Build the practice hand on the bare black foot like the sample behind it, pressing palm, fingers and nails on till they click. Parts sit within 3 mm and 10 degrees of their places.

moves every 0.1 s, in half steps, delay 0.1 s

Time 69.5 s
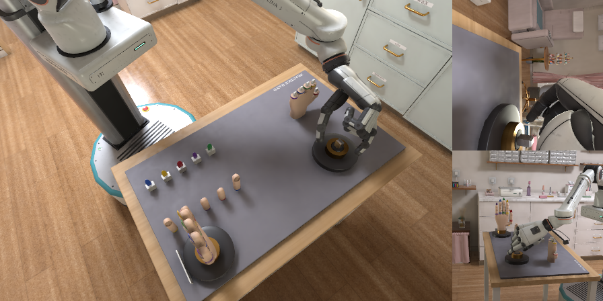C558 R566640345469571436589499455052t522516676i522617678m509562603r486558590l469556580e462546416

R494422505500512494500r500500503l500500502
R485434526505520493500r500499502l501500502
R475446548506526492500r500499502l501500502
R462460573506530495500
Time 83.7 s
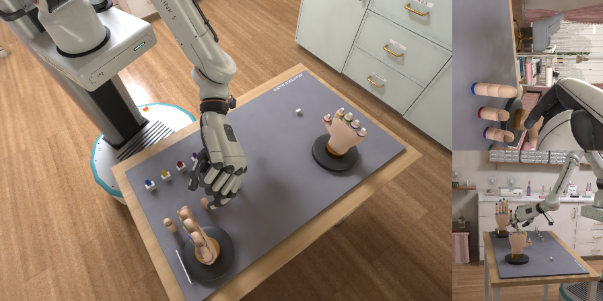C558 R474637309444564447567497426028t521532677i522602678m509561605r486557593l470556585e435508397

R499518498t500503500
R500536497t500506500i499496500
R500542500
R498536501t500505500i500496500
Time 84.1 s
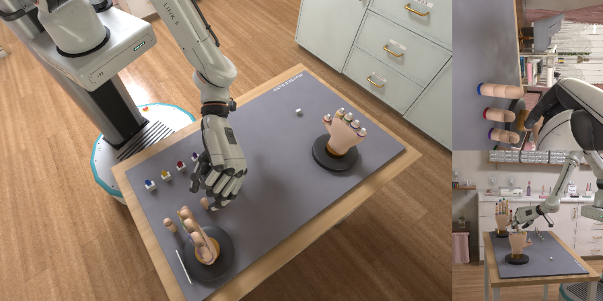C558 R474641309444564447567498426025t521534677i522601678m509561605r486557593l470556585e437511395

R498528501502498499500t500505500i500496500
R498516501i500496500
R497504500t500505500i500496500
R497500500t500504500i500495500
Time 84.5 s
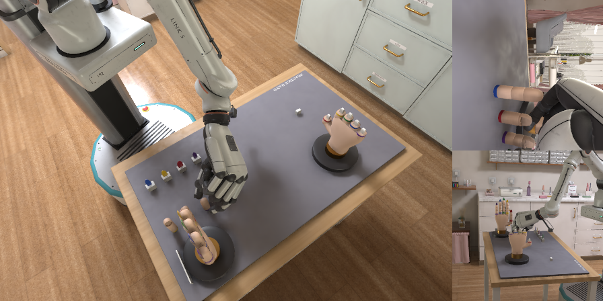C558 R475648309444564447568498426016t521541677i521596678m509561605r486557593l470556585e440515394

Rt500504500
Rt500505500i500495500
Rt500505500i500495500
Rt500505500i500495500
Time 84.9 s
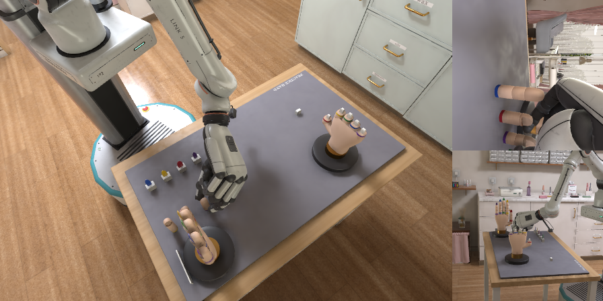C558 R475648309445564447568498426008t522547677i522591678m509561605r486557593l470556585e440515394

Rt500505500i500495500
Rt500502500i501495500
Rt500503499i500496499
Rt501510496i501490496m500500497r500501497l500500497
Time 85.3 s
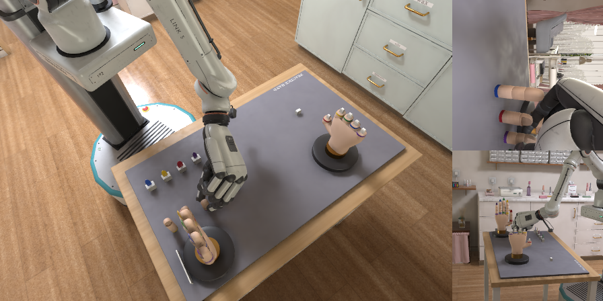C558 R475648309445564447568498426003t521549677i522587679m509561605r486557593l470556585e440515394

Rt501518494i502485495m500499495r500500496l501500496
Rt502520493i503483494m500500495r500500496l501501496
R498496501m500500495r500500496l501501496
R498486501m500500495r500500496l501501496
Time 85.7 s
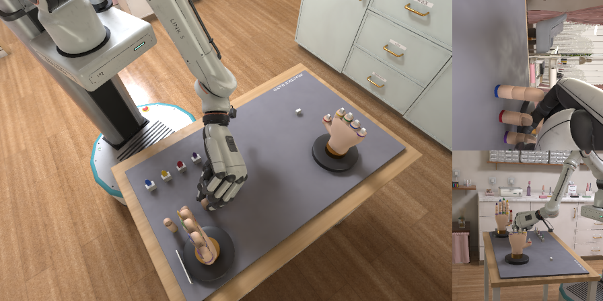C558 R475648309445564447568498426001t521551676i522585678m509561601r486557590l470556581e440515394

R500472500t502518494m500500496r500501496
R509454498501496502500m500500496r500501496l500501497
R519444497504490502500m500500496r499501496l500501497
R539444496507480502500
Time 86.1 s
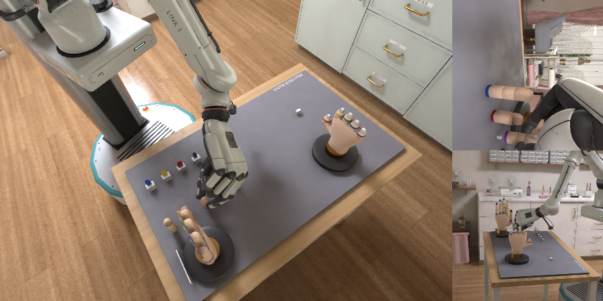C558 R475642308445564447569498427001t521551676i522586678m509562596r486558585l470557577e437512395

R554452495510472505500m500500496r499501497l500501497
R567458500512468505500
R569462509514466504500m500501497r500502498l500501498
R573462516513466502500
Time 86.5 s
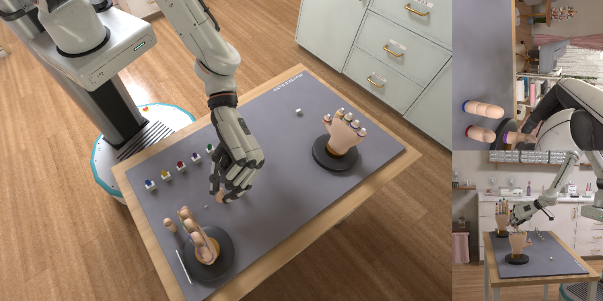C558 R490630308455567440583506445001t521551676i522586678m509562591r486558581l469559573e431504398

R575464522513464502500m500502498r500502499
R579466527511464501500
R583464528510464496500
R585462527509462495500
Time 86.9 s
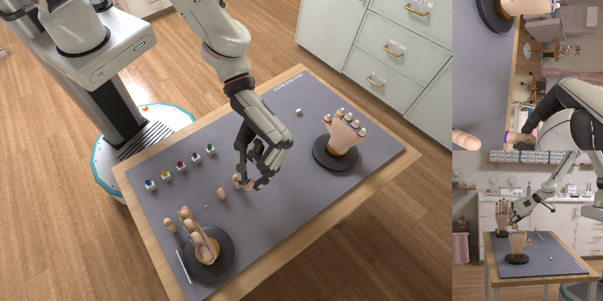C558 R507623313470570436594512469002t521551676i522586678m509564589r486560580l469559572e429501401

R583462525508462493500
R581464525505464493500
R578464525505462493500
R575466525503462492500
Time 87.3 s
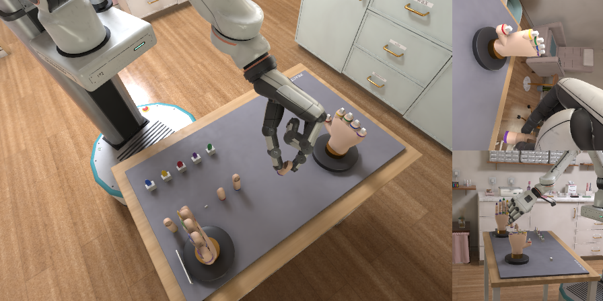C558 R527616319491573433599510497002t521551676i522586678m509564589r486560580l469559572e429500401

R571466523502462490500
R566470527502462490500
R565472528501464489500
R566474530499464487500
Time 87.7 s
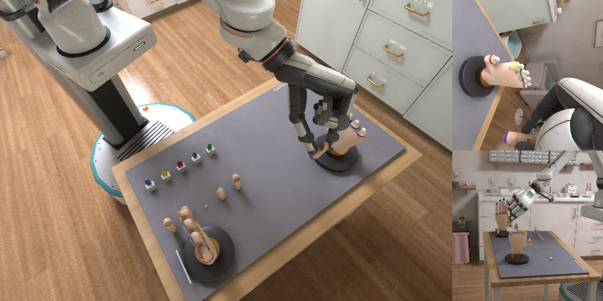C558 R544609325514574434597505525002t521551676i522586678m509564589r486560580l469559572e430502400

R565476531497464484500
R560476532496464483500
R557480532496466483500
R549492529497470484500
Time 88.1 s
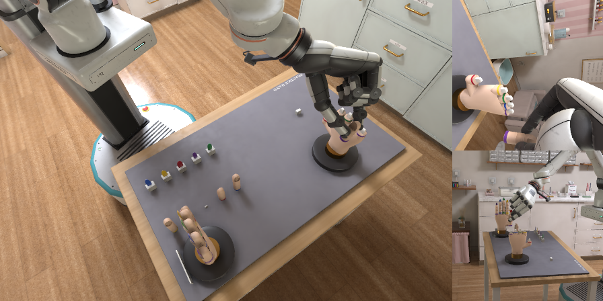C558 R559603332538569438587497550002t521551676i522586678m509564589r486560580l469559572e432505399

R539502524497474487500
R523512514498482491500
R509518508500492494500t503518494r499501499
hold
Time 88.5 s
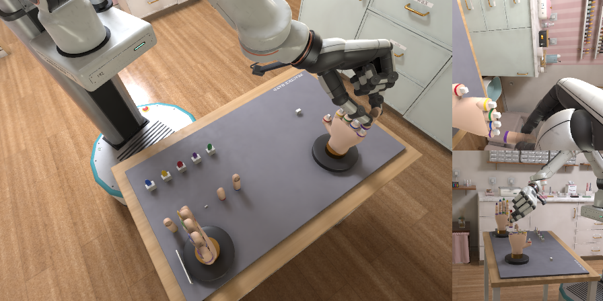C558 R567604337552564443578493563002t521551676i522586678m509564589r486560580l469559572e435508397

R497504500
hold
hold
hold
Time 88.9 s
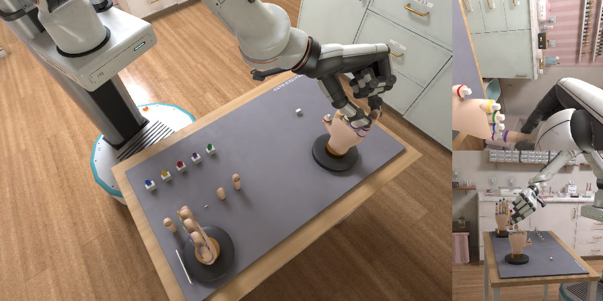C558 R568605337553563444577491563002t522551676i522585678m509564589r485561579l469559572e436509396

hold
R500500503495496504500
R501502504492494507500
R500502503
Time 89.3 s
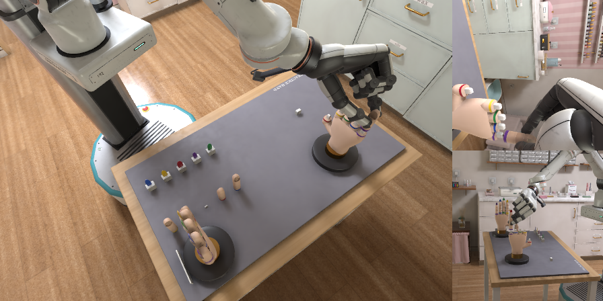C558 R568606337553563443576494565002t522551676i522585678m509564589r485561579l469559572e436510396

R497504503
R496506501
R497508500
hold
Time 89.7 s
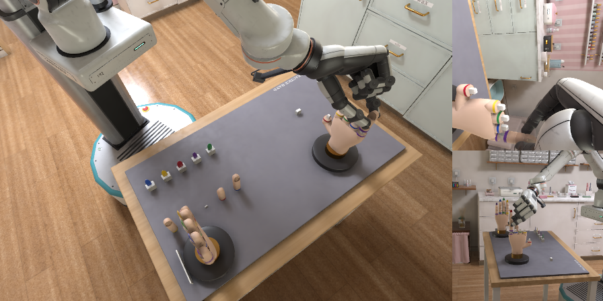C558 R568608338553563443575496565002t522551676i522585678m509564589r485561579l469559572e437510396

R498500501
hold
hold
R497500500t502514496i502487496
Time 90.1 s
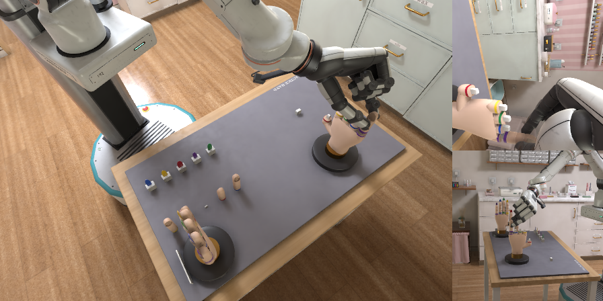C558 R568608338553563443576496565002t522551676i522585678m509564589r485561579l469559572e437511396

R497504500t501505499i501496499
R497506500t500499500i500501500
R497504500t500499500
Rt500498500i499502500
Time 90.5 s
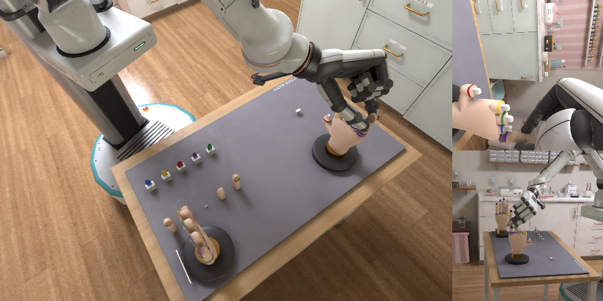C558 R568609338553563443575496565005t522549677i523587678m509564589r485561579l469559572e437511396

Rt500498500i499502500
R497494500t500493500i499506500m500499502r500499502l500499502
R497488500t500487500i500511500m500500503
R500474500t500486500i500512500m500498510r500497508l501497507
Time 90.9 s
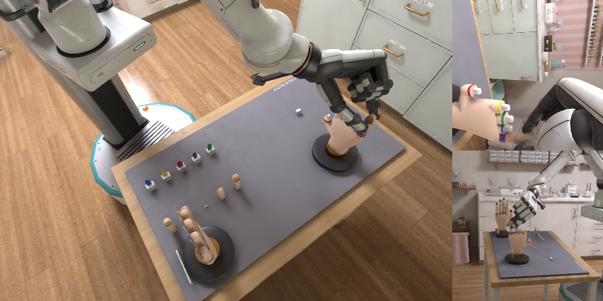C558 R568609338553563443575496565015t522542677i522594678m509563590r485560581l468558573e437511396

R500462497i500507500m500499506r500498506l501499504
R491456492m499498511l501498508
R480462486t500498500m499500508r500500503
R473478478r500500503l501499506
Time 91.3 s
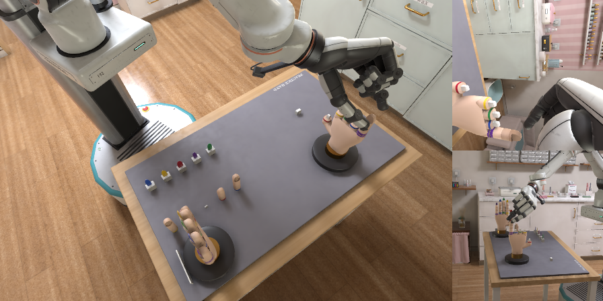C558 R567601336553563443575496566027t522533677i522601678m509561602r485558588l469556582e434507397

R470494475m500501503r500500503l501500503
R479506482r500500503
R489510491r500500503
R492522497
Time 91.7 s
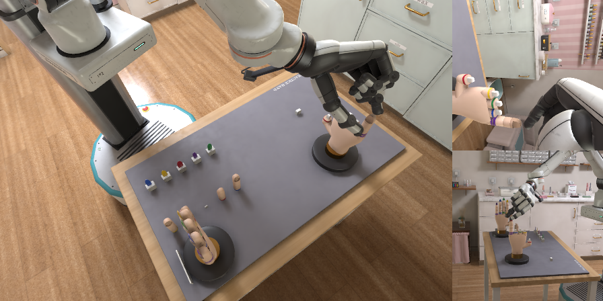C558 R563601332553563443575496566028t522532677i522601678m509562605r486558591l469555585e432506395

R493532498r500499502
R492540499
R492552499500500503500
R492550499
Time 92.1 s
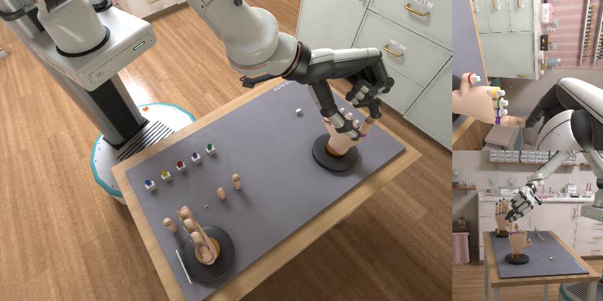C558 R562604332555561443575493566029t522532677i520603677m509562605r486557594l470556585e433508394

R493544501
R498512501i502497501
R503480503i503496501
R503476503i503495501
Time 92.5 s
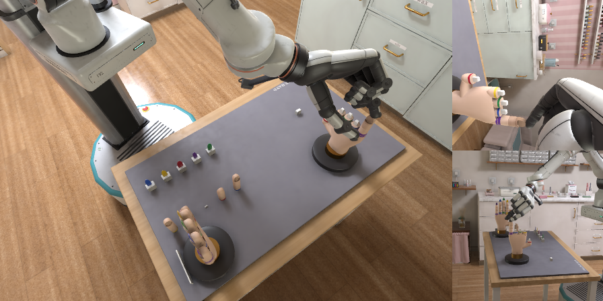C558 R562602332554563444575494566029t522532677i521602678m509562605r486557594l470556585e432507394

R500484503
Ri499500500
Ri499501499
hold
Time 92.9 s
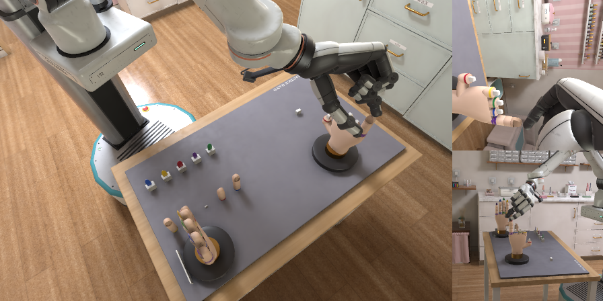C558 R562601332553563443575496566028t522532677i522600678m509562605r486557594l470556585e432506395

hold
R482498497498496501500i499501500
R461500495498490501500
R433500487498482501500
R412502484498478501500
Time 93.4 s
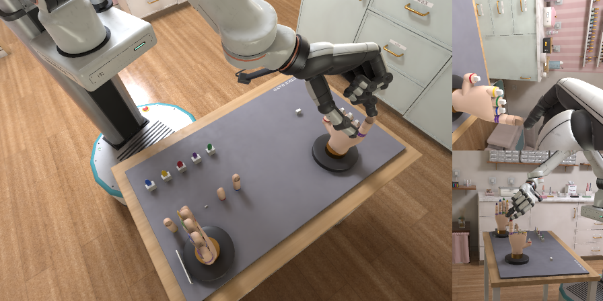C558 R559601332554563444573497568028t522532677i522601678m509562605r486557594l470556585e430505394

R401502481497474500500
R396506482498472501500
R397512479498472501500
R401520481498474501500
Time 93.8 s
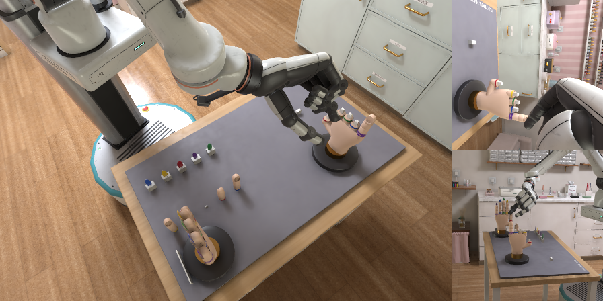C558 R539601328564561454559499581028t522532677i521601678m509562605r486557594l470556585e420501390

R405534479501472502500
R412548481503470503500
R415558481504470502500
R416560483504470499500
